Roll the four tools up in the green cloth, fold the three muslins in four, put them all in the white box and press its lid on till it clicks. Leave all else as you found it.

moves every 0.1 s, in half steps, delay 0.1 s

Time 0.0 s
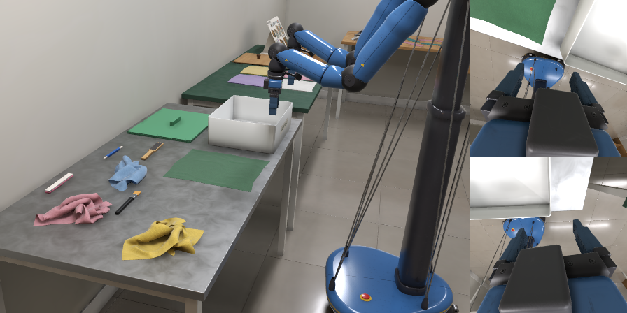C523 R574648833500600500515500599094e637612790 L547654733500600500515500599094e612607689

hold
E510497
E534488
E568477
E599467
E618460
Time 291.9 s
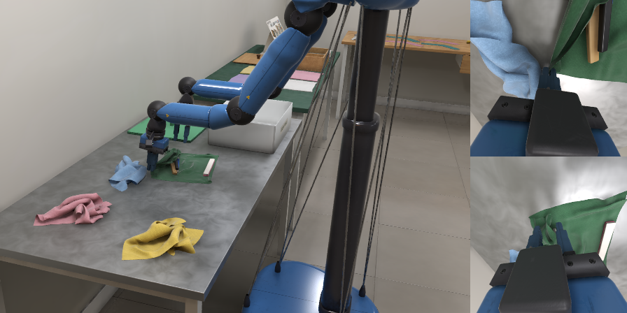C523 R453689733487599504598514486030e541628731 L432698678487599504595514472002e512627646

R498514499499492496500
R498518499499490496500 L501500502500500500518
R498522501501490496500
R498522501501490496500 L501498502500500500510
R496520501499490496500 L505488503500494500500
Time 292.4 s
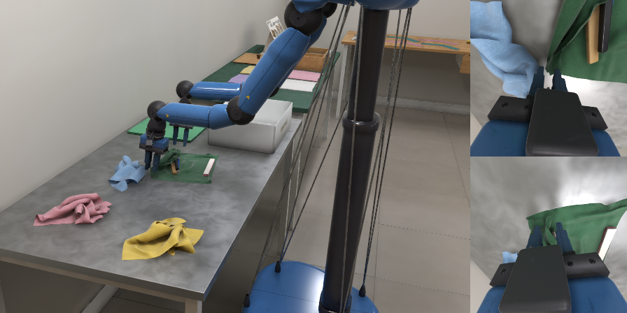C523 R453694733490599503599510494030e538627731 L432698679487599504595514472020e512627646

R498522501498490494500 L512476505499488498505
R498522501501492496500 L522468504501482496500
R498520501501492498500 L526468505502476493500
R500516500499494498500 L531480506502474493500
R500512500 L533494507501476496503
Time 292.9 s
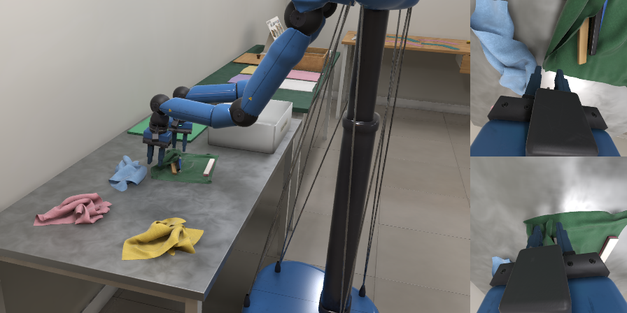C523 R452700733494600503600506502030e533624731 L436692680489599503598511485029e515628645

R500512500 L540502507501474496500
R500510500 L544500508500472494500
R500508500 L546502507500474494500
R500506500 L542502509501478496504
R500504500 L533502505501482498500
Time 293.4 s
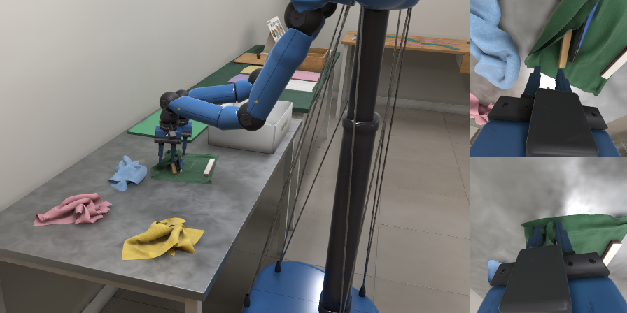C523 R452703733494600502600505503030e532623732 L447691682493600502599507511032e522632645

R500504500 L521500502499488498500
L511502501
L502500501
hold
hold
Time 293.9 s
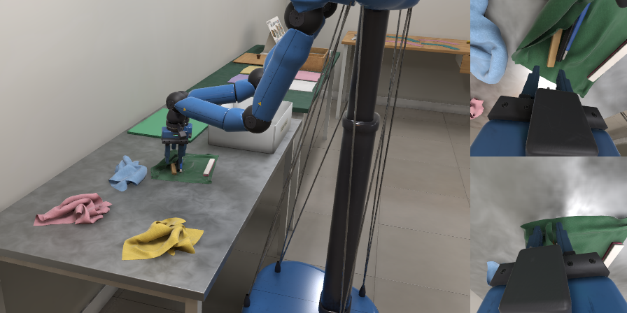C523 R452704733494600502600506503030e532623732 L452692683495600501598505520036e525633644

R502498499500500500470
hold
hold
hold
hold
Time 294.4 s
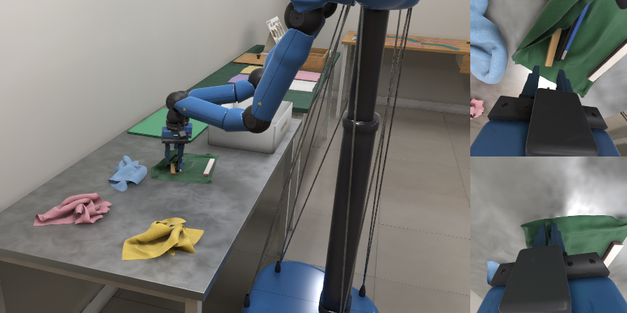C523 R452704733494600502600506503008e532623732 L452692683495600501598505520036e525633644

R500500500
hold
hold
hold
hold
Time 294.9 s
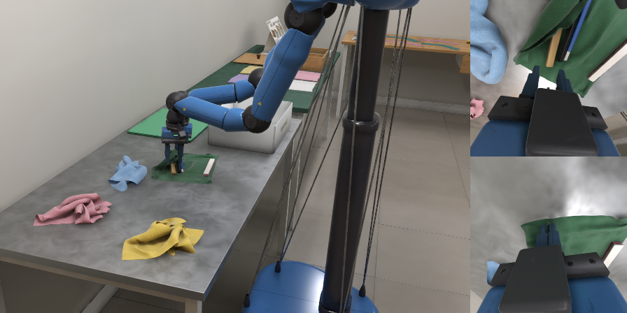C523 R452704733494600502600506503006e532623732 L452692683495600501598505520036e525633644

hold
hold
hold
hold
hold
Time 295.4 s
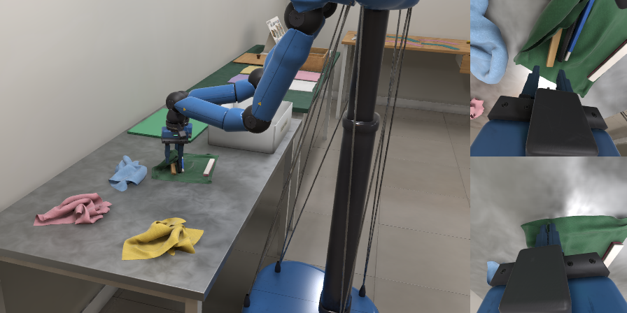C523 R452704733494600502600506503006e532623732 L452692683495600501598505520036e525633644

hold
R497494503 L501510498499500498497
R494488508501500502500 L503520497500498494500
R493484510 L505526496500498492500
R491484513501500502500 L503528495498500494500
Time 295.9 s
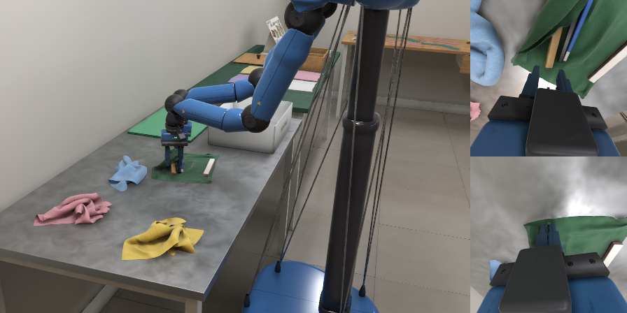C523 R451703734494600502600506503006e532623732 L452695683498600501598502521036e524633644

R487488514501500504500 L503528497499500496500
R487494514501500504500 L502522499
R487498514501500504500 L502518499
R484500515502500506500 L500518500
R483502513502500506500 L500518500
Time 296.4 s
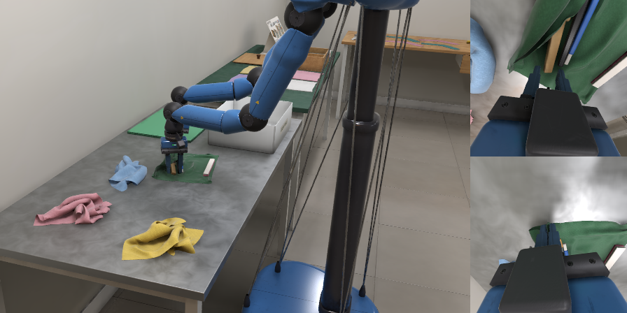C523 R447701738490599503599510503006e531622733 L453702682500600500598500521033e523632645

R485502513501500504500 L500514500
R488500510501500504500 L500510500
R493500506 L500506500
R497500505 L500502500500500500497
hold
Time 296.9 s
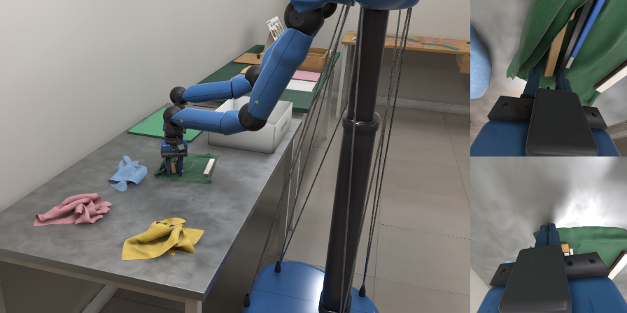C523 R444701740487599504599513503006e529620734 L453705682500600500598500521033e522632645

hold
L502500499500500500496
hold
hold
L500498500
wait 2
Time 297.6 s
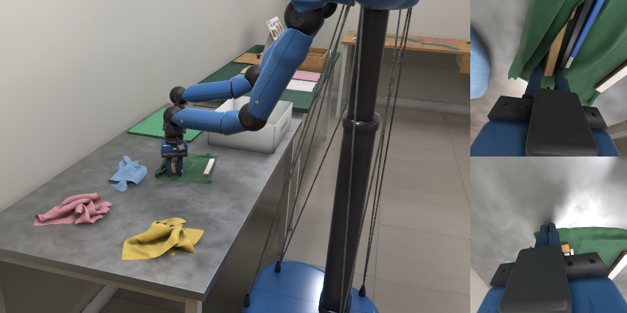C523 R444701741487599504599513503006e528620734 L453705682500600500598500521029e522632645

L500500500500500500503
L500500500500500500490
L500500500500500500490
L500498500500500500490
hold
L500500500500500500490
L500500500500500500490
L500500500500500500490
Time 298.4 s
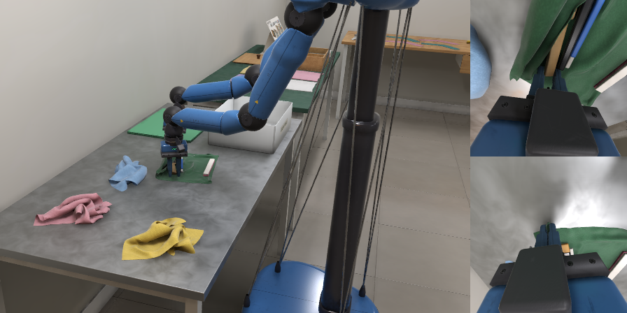C523 R444701741487599504599513503006e528620734 L453705682500600500598499521020e522632645

hold
hold
hold
hold
hold
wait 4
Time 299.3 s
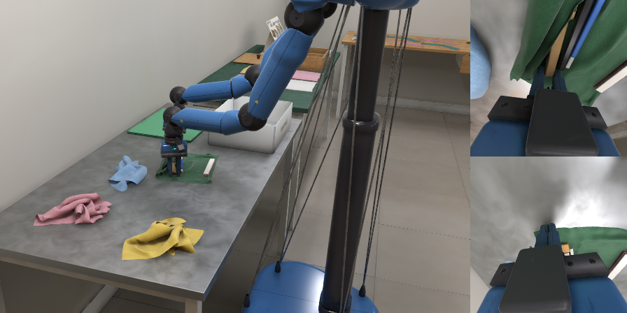C523 R444701741487599504599513503006e528620734 L453705682500600501598499521019e522632645

hold
hold
hold
L501498498
L503498495
L502498493
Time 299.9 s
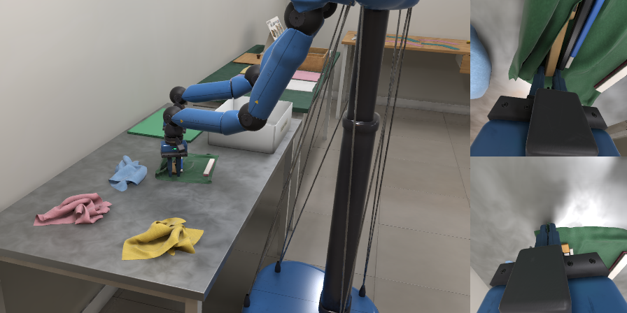C523 R444701741487599504599513503006e528620734 L453705682501600500598499521019e522632645

L502498491
L501498489
L503498489
L503498489
L503498489
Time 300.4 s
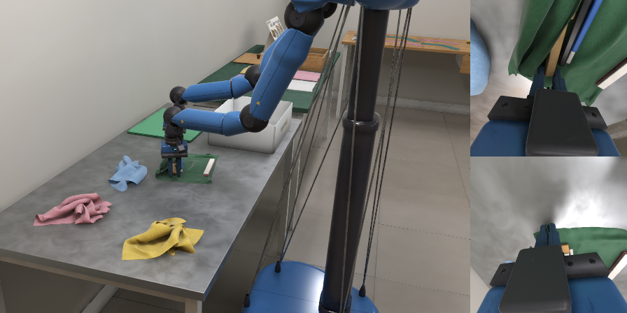C523 R444701741487599504599513503006e528620734 L453705679500600500598499521019e523632644

L503498489
L503498489
L503496489
L501496489
L501498489
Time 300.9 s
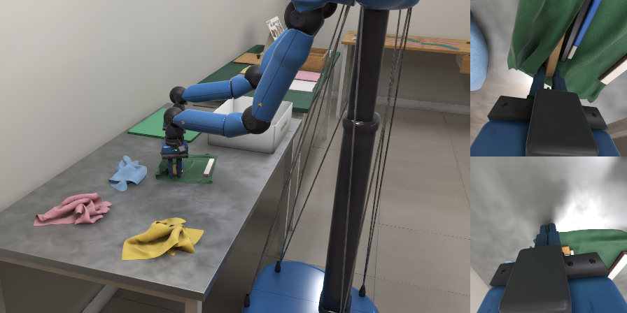C523 R444701741487599504599513503006e528620734 L454704676500600500598499521019e525633642

L503500489
L503498489
L503496489
L503498489
L503498489
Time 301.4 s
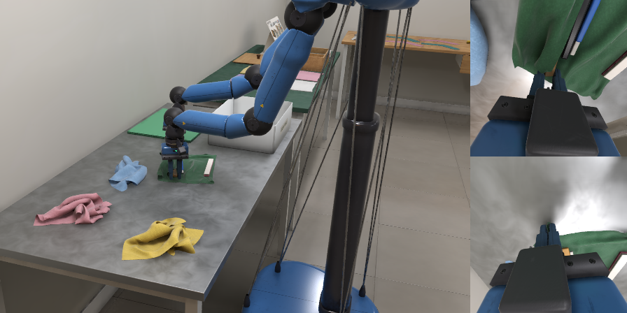C523 R444701741487599504599513503006e528620734 L454704673500600500598500521019e527634640

L503498489
L503498489
L503498489
L503498489
L503498489
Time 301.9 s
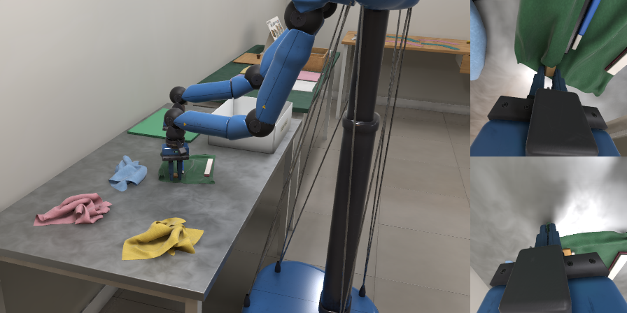C523 R444701741487599504599513503006e528620734 L455703670500600501598499521019e528635639

L501498489
L501498489
L503498489
L502498487
L502498487
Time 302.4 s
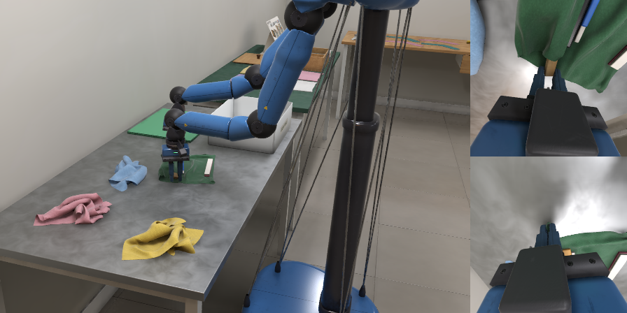C523 R444701741487599504599513503006e528620734 L456703667500600501598499520019e529635638

L503496489
L503496489
L503498489
L503498489
L503498489
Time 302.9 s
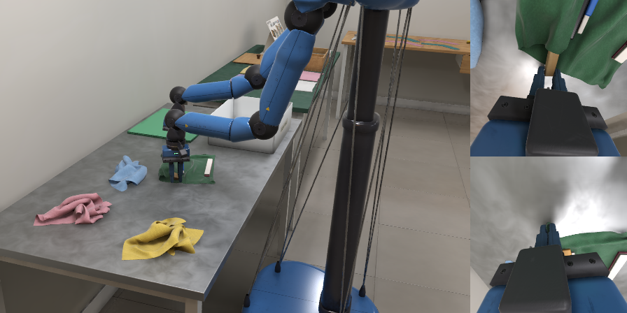C523 R444701741487599504599513503006e528620734 L456702664500600501598499520019e531636636

L503498489
L501498489
L502498491
hold
L501500498
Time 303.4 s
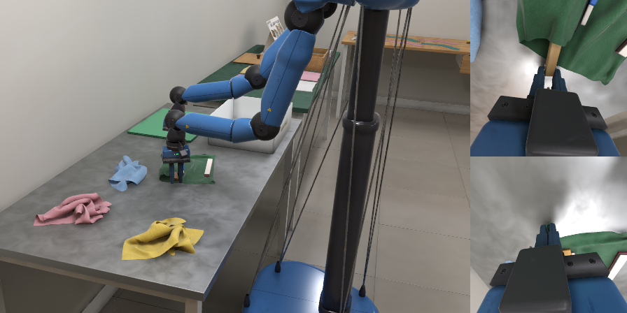C523 R444701741487599504599513503006e528620734 L457702661500600501598499520019e532636636

hold
hold
hold
hold
hold
hold
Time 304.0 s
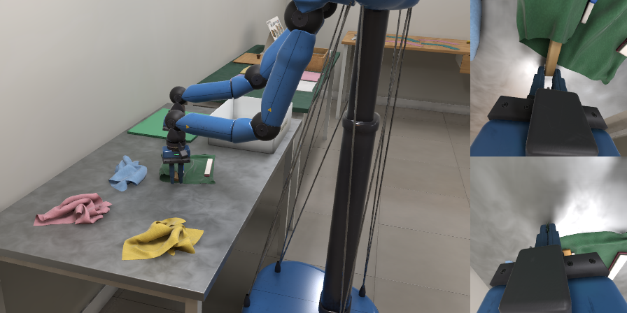C523 R444701741487599504599513503006e528620734 L457702661500600501598499521019e532636635

hold
hold
hold
hold
hold
L501498498
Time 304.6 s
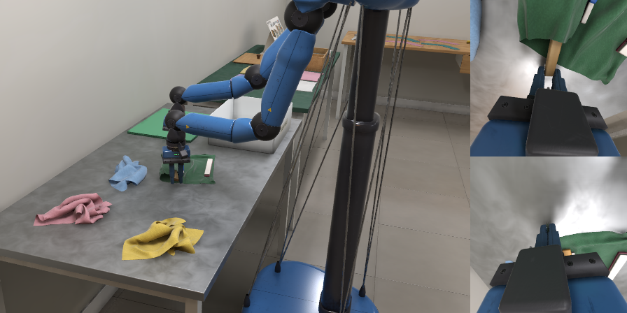C523 R444701741487599504599513503005e528620734 L457702661500600500598499521019e532636635

L500498494
L502500491
L503500489
L503498489
L503498489
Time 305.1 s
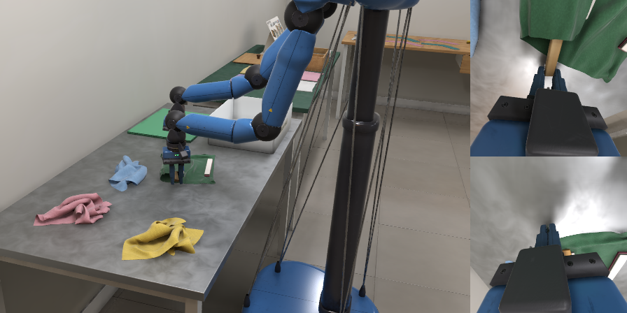C523 R444701741487599504599513503006e528620734 L457702659500600501598499521019e533636635

L503498489
L503498489
L503500489
L502500487
L502498487
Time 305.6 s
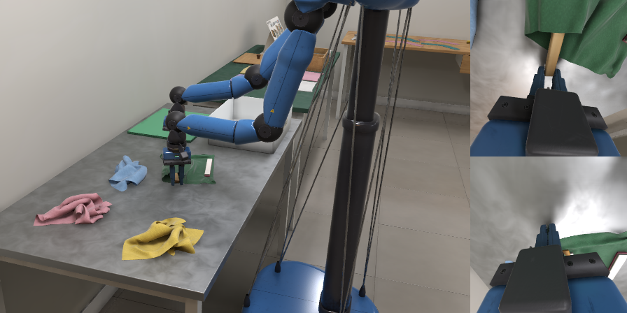C523 R444701741487599504599513503006e528620734 L458702657500600501598499520019e534637634

L503498489
R500498500 L503498489
L503500489
L503500489
L502498487
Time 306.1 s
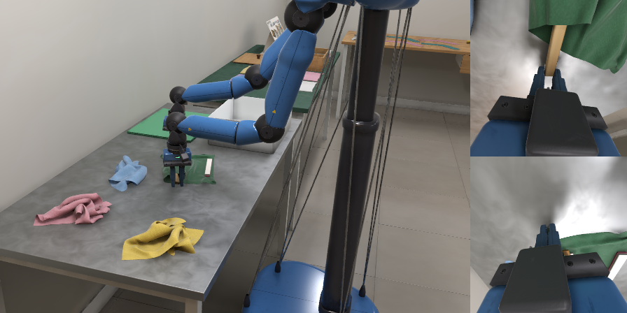C523 R444701740487599504599513503006e528620734 L459701653500600501598499520019e536637633

L502498487
L503498489
L503498489
L503500489
L503500489
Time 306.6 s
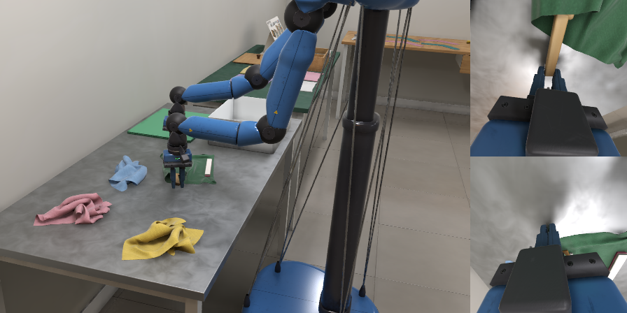C523 R444701741487599504599513503006e528620734 L459701650500600500598499521019e537637632

L503498489
L501498489
L501498489
L503498489
L503498489
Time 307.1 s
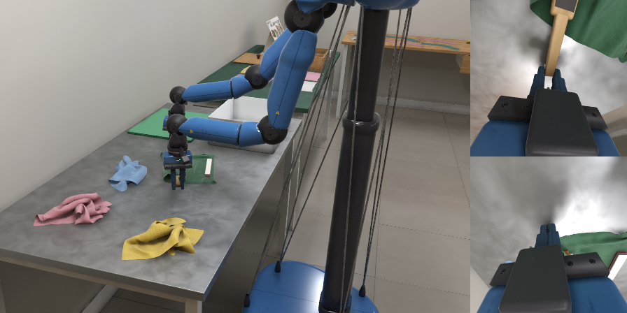C523 R444701741487599504599513503006e528620734 L460701647501600500598499521019e538638631

L501498489
L502500491
L502500493500500500491
L503498495500500500491
L501498496500500500491
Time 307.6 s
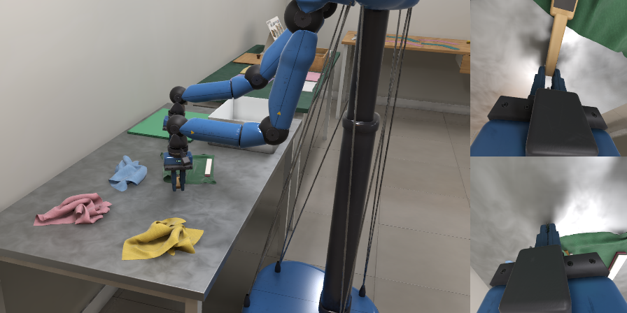C523 R444701741487599504599513503006e528620734 L460701644500600500598499521017e539638631

L501500498
hold
hold
hold
hold
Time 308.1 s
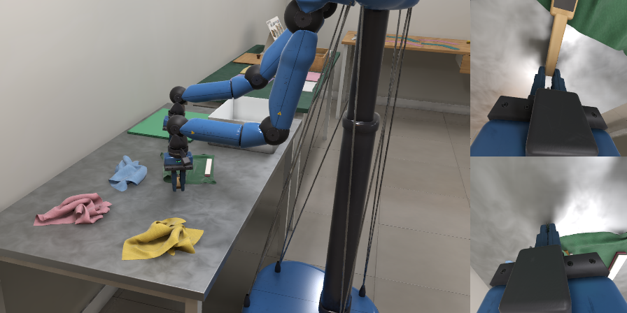C523 R444701741487599504599513503006e528620734 L461701644500600500598499521017e539638631

hold
hold
hold
hold
hold
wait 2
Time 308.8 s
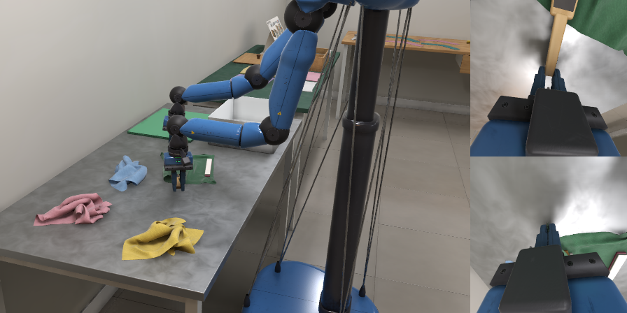C523 R444701741487599504599513503006e528620734 L461701644500600500598499521017e539638631

hold
hold
hold
L500498485
L500498471
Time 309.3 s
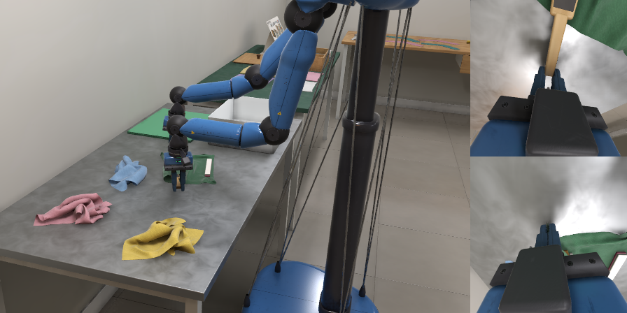C523 R444701741487599504599513503006e528620734 L461701644500600500598499521017e539638631

L502500464
L505498459498502501500
L507496458
L508496462
L509498468500502500500
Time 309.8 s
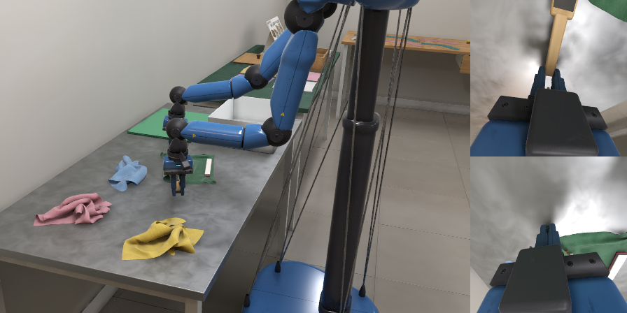C523 R444701741487599504599513503005e528620734 L461701634500600500598500520017e541638629

L512496476500504500500
L518488489500506500500
L523480500500510500500
L524472510500514500500
L524470518500518500500
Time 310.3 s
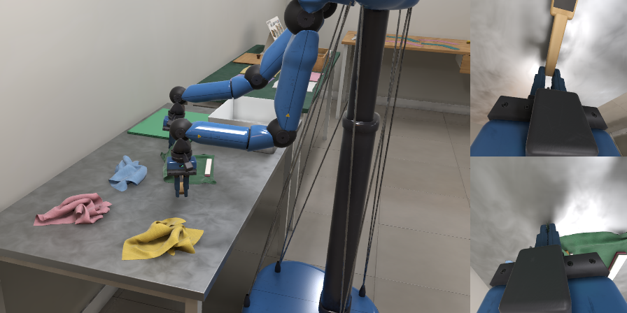C523 R444701740487599504599513503006e528620734 L465698629500600500599500515017e545639628

L518480526500514500500
L514492533500508500500
L510498543500506500500
L510500549500506500500
L512500555
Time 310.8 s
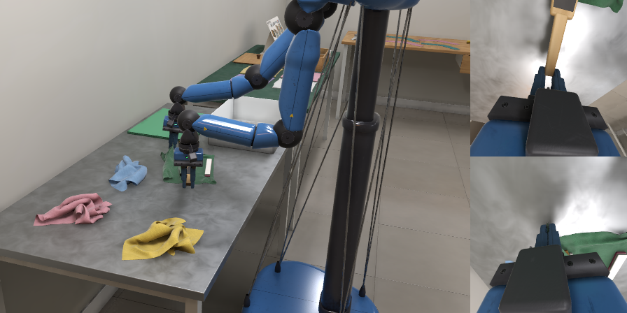C523 R444701741487599504599513503006e528620734 L470694637500600499600500503017e550639629

L513500559502504499500
L513500561502504499500
L511502559
L510502555502502499500
L509502552
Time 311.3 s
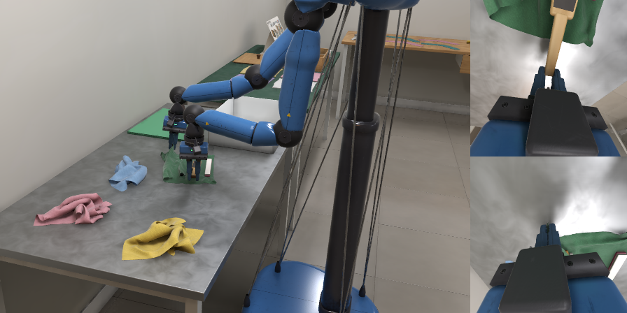C523 R444701741487599504599513503006e528620734 L473694653500600499600500500017e549639629

L508504550
L508506550
L508510550500502500500
L506512550
L505510546
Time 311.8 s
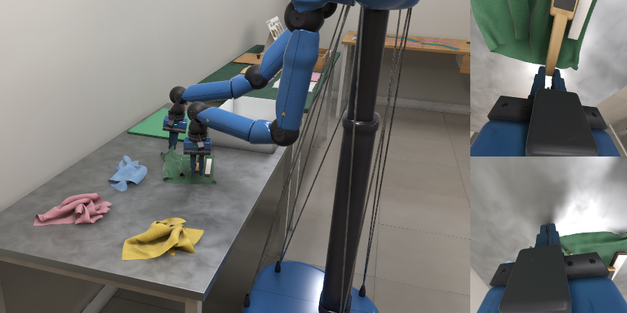C523 R444701741487599504599513503006e528620734 L475696667500600499600500499017e547639632

L505510538
L504508528
L501506518
hold
hold
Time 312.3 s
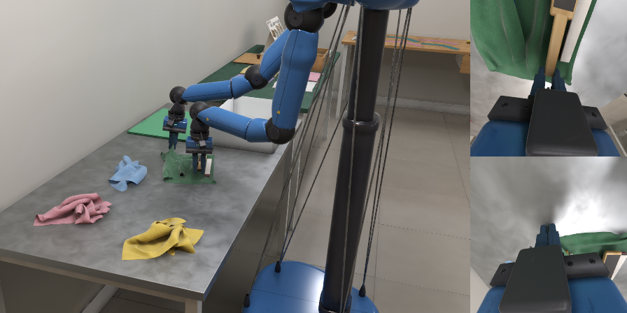C523 R444701741487599504599513503006e528620734 L476699677500600499600500499017e544638634

hold
hold
hold
hold
hold
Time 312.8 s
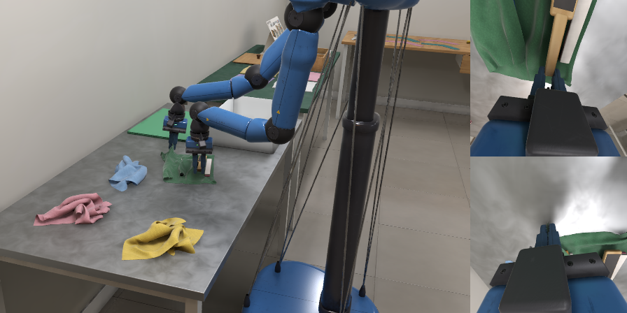C523 R444701741487599504599513503006e528620734 L476699677500600500600500499017e544638635

hold
hold
hold
L500506500
L500514500
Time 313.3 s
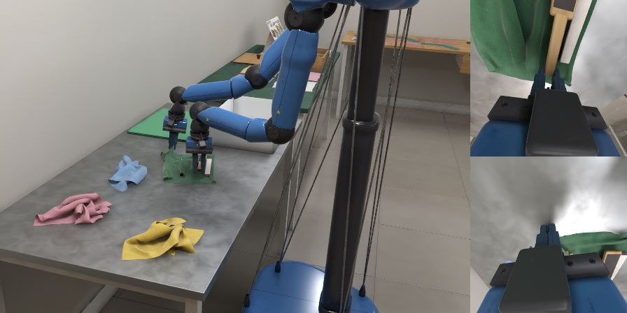C523 R444701741487599504599513503006e528620734 L476699677500600500600500499017e544638634

L500518500502498501500
L502520499
L502516499
L500512500
L500506500498498501500
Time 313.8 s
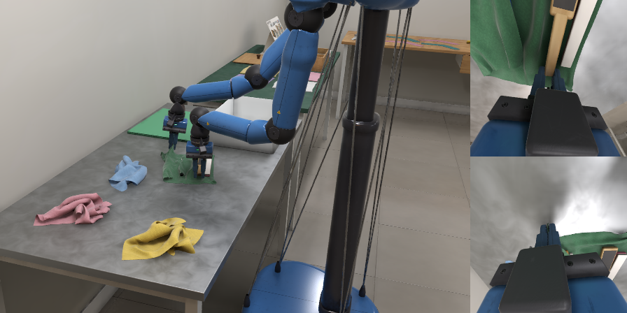C523 R444701741487599504599513503006e528620734 L476703677500600501600500500017e544638634

L500502500
hold
hold
hold
hold
